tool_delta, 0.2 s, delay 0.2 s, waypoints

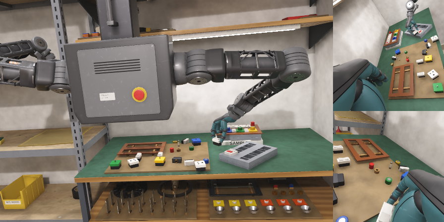R 215 432 1288, -28 94 -18, -54 0 84, 25, tips 15 19 125, 15 74 125, 6 45 63, -10 44 56. L -488 119 1311, -1 100 1, -92 0 -40, 96, tips 15 12 123, 21 -106 124, 4 -106 125, -13 -107 122. Base. Camera 538, -2 21 98, 100 8 0

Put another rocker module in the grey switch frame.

R439449480502500491484t501515497i502485497m500500501r500499500 L500500500 B500500499
